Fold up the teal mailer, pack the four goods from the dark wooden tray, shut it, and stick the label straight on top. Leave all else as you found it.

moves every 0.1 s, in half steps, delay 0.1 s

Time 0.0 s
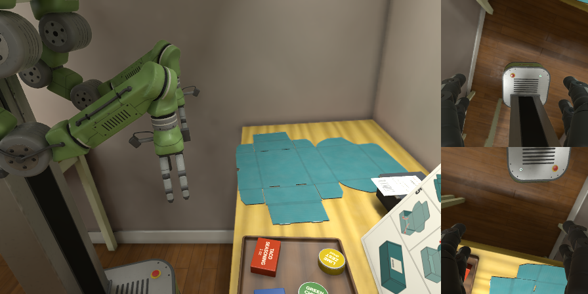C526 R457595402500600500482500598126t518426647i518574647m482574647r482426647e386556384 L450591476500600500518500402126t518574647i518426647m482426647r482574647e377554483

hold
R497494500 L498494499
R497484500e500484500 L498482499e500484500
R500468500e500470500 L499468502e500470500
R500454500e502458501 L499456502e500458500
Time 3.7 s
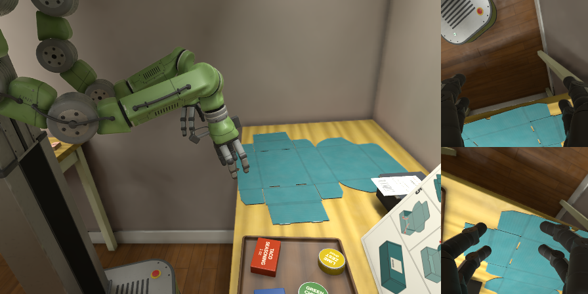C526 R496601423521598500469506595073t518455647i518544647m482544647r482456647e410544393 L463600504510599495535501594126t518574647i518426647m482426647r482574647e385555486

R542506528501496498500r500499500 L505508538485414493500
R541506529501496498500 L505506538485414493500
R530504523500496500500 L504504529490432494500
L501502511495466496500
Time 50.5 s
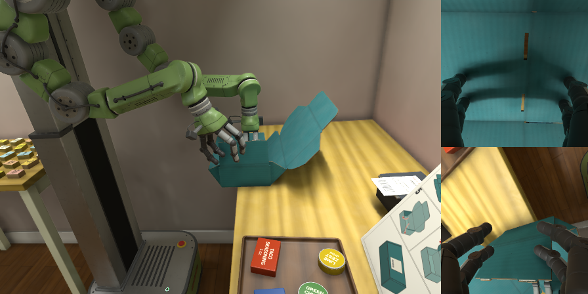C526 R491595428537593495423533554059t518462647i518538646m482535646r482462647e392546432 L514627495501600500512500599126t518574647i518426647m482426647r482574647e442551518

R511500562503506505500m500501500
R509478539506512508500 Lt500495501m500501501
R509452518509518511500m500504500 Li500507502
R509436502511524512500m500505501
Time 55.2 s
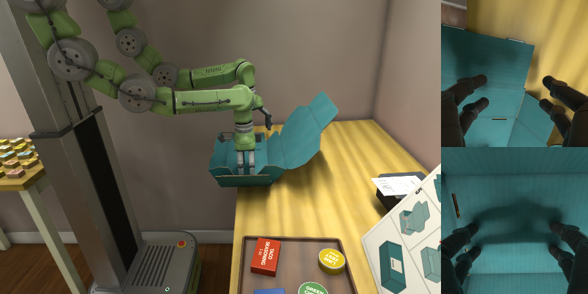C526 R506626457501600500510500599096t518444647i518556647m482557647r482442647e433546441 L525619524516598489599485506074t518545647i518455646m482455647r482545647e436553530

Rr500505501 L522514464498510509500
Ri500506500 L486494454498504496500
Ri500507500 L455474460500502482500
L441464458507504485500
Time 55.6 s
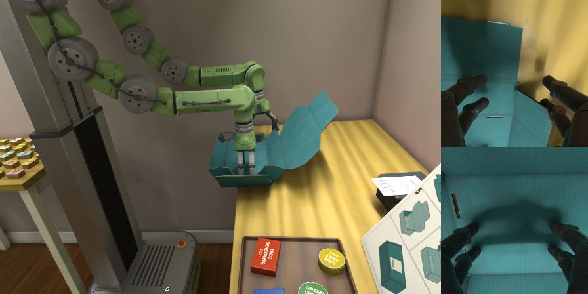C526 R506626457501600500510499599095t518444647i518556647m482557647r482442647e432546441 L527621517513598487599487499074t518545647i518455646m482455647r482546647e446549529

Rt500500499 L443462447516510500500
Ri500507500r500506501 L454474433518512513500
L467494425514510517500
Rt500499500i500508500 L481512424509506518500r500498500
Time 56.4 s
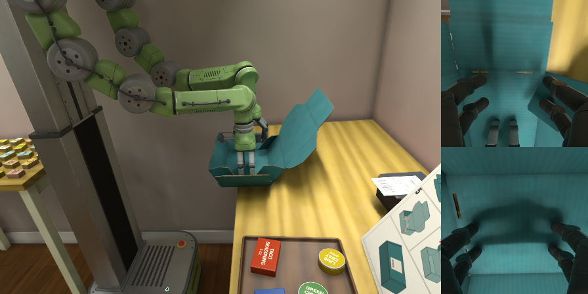C526 R506626456501600501510499599097t518444646i518557647m482557647r482443646e432546441 L514616495503600500600497491074t518545647i518455646m482455647r482544646e439550519

L501488577499488504500
L495494587499486504500r500501500
L484500591500484503500
L474504596502484501500
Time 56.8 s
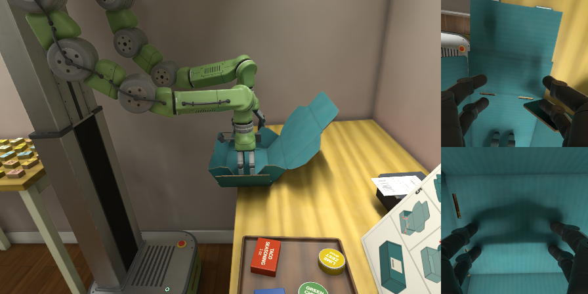C526 R506626457501600501510499599097t518443646i518556647m482557647r482443646e432546441 L512614515500600499600500503074t518545647i518455646m482455647r482545647e436552526

Rr500506502 L471506596502486501500
L479506569502490501500
L492502528
Ri500508499r500506502
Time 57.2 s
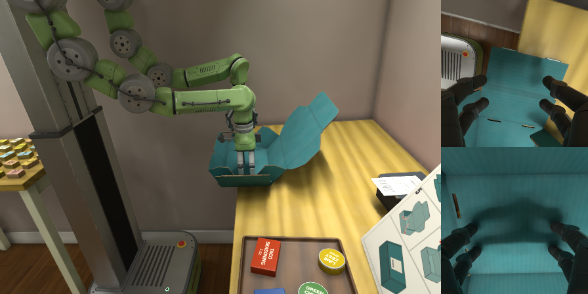C526 R506626457501600501510499599097t518443646i518556647m482557647r482443646e432546441 L507614529500600499599500510074t518545647i518455646m482455647r482545647e431553530

hold
Ri500509499
hold
Rr500506502 L503502500
hold
L503502500
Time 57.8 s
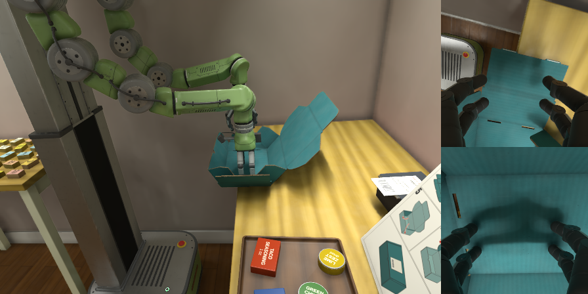C526 R506626457501600500510500599098t518443646i518557646m482557647r482443647e432546441 L507614529500600500599500510074t518545647i518455646m482455647r482545647e431553530

Ri500509500
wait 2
L471518507500496500500
L443534512500494500500
L434538504500494500500
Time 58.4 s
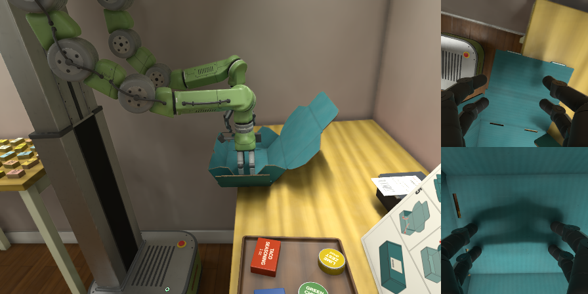C526 R506626457501600500510500599098t518443646i518557647m482557647r482443647e432546441 L503617530500600500599500512074t518545647i518455646m482455647r482545646e428554530

L444530492500494500500
L468518470
L496502455
Ri500510499 L527486455
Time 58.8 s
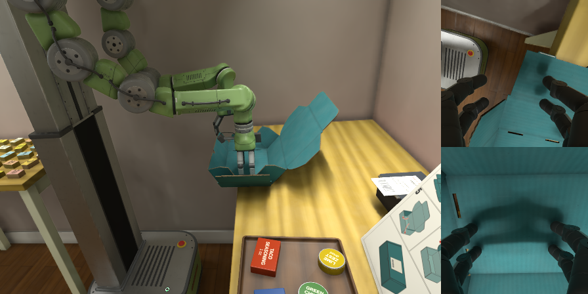C526 R506626457501600500510500599098t518443646i518557647m482557646r482443647e432546441 L493622526501600500599499515074t518545647i518455646m482455647r482545646e417557530

L552474463
L560470459499504502500
R487530500 L554474451499508502500
L543486437500514500500
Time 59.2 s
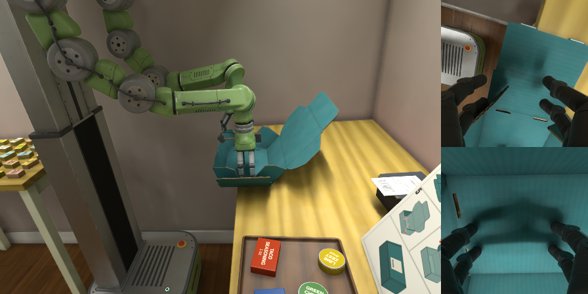C526 R506626457501600500510500599098t518443646i518557647m482557647r482443647e432546441 L503616517500600500599500513074t518545647i518455646m482455647r482545646e426555528

L531500429500520500500
L519512427500526500500
L511522431500526500500
L502524436498518499500
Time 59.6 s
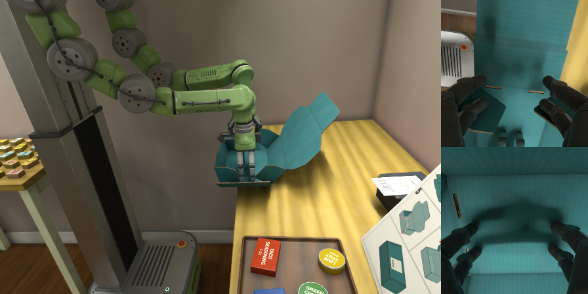C526 R506626457501600500510500599098t518443646i518557647m482557647r482443647e432546441 L509617502500600501600500496074t518545647i518455646m482454647r482545646e435552523

Rr500506501 L498520446497510500500
L500510484
L503500524
L505494546r500501500
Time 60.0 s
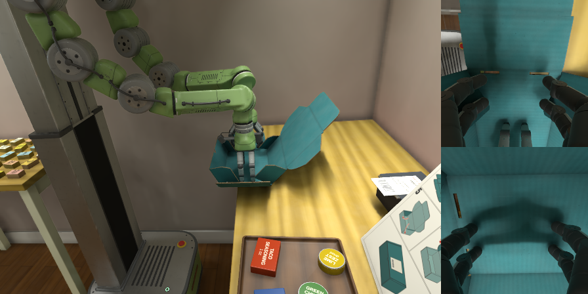C526 R506626456501600500510500599099t518443646i518558646m482557646r482444646e432546441 L509620495500600500599500489074t518545647i518455646m482455647r482545646e437551519

L507492553500500500500
L508492559
Rr500505502 L508492556
L504496535
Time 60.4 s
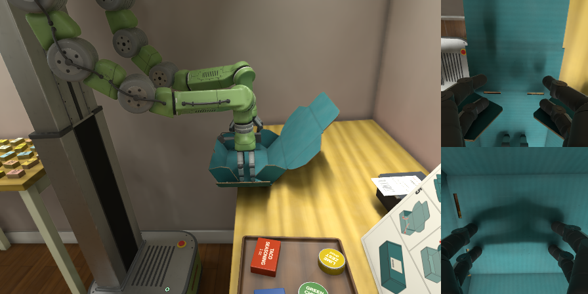C526 R506626456501600500510500599099t518443646i518558646m482557646r482444646e432546441 L510618508500600499599500489074t518545647i518455646m482455647r482546646e435552524

L503500513
Rr500505502
Ri500509500 L502500501
L502498501t500498500i500503500m500503500r500497500
Rr500504502 L502484504t500492500i500509500m500508500r500491500
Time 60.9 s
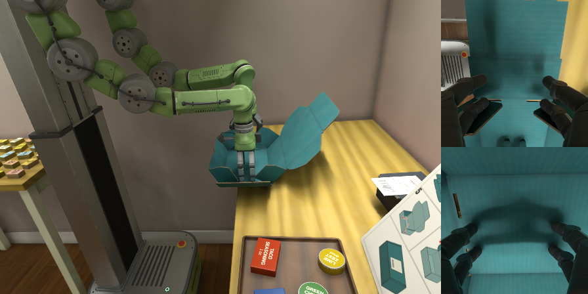C526 R506626456501600500510500599098t518443646i518557647m482557646r482443647e432546441 L510617510500600500599500489074t518545647i518455646m482455647r482546646e435552524

L502468507t500489500i500512500m500512500r500488500
Ri500509499 L502460507t500488500i500512500m500512500r500488500
L502462507t500497500i500504500m500504500r500496500
Ri500509499 L503462505500496500500t500488498i500517497m500517497r500483497
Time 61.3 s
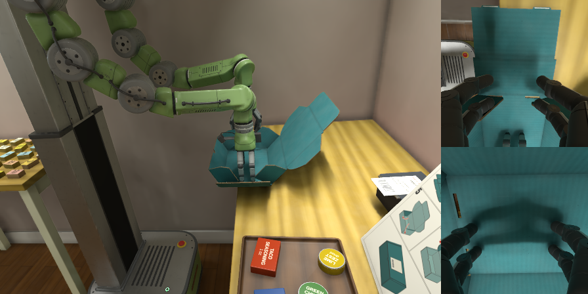C526 R506626457501600500510500599098t518443646i518557647m482557646r482443647e432546441 L510611511500600500599500489054t518535647i518465647m482465647r482535647e435551525

L506464502500488500500t500497500i500503500m500503500r500496500
L507474495502466501500t500491498i500511498m500511498r500489498
L510482488502444501500t500502500i500495501m500496501r500504501
L513488482499430502500t500502500
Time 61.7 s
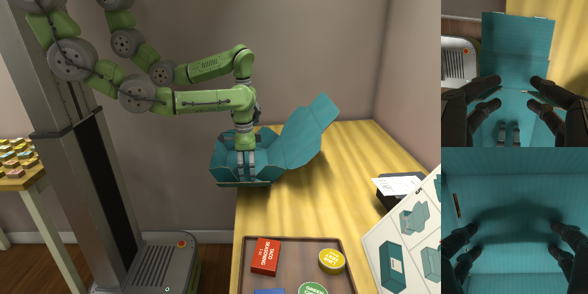C526 R506626457501600500510500599098t518443646i518557647m482557646r482443647e432546441 L511604511500600500600500502038t518528646i518474646m482474646r482526646e436550525

L512490479499420502500
Rr500504501 L514494480500416500500
L518496481500416500500
L521498484500416500500m500499500
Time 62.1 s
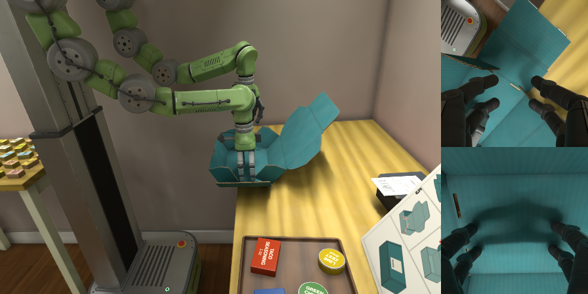C526 R506626457501600500510500599098t518443646i518557647m482557646r482443647e432546441 L514601507500600500583500556043t518530646i518470646m482471646r482529646e439549523

L522502487500416500500
L522506490500420500500
L519510490500430500500
L514522493500450500500
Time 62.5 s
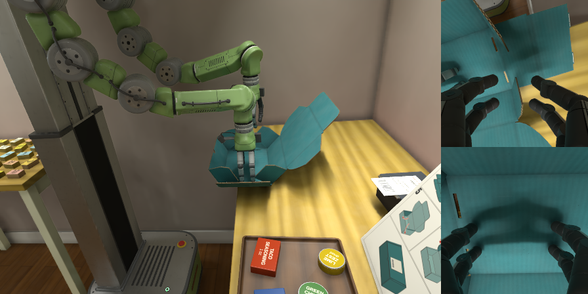C526 R506626456501600500510500599098t518443646i518557647m482557646r482443646e432546441 L518601504500600500535500594043t518530646i518470646m482470646r482529646e444548521

L507536498498474499500
L503544500498490499500
L500546500
L502530501
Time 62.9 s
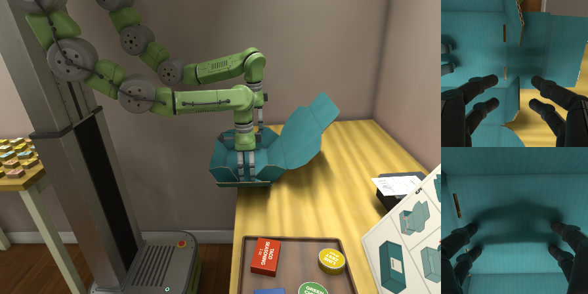C526 R506626456501600500510500599098t518443646i518557647m482557646r482443646e432546441 L520608503500600500511500599043t518530646i518470646m482470647r482529646e445549521

Ri500508499
L502502501500500500500
hold
L500500500m500509500r500492500
Lr500491500
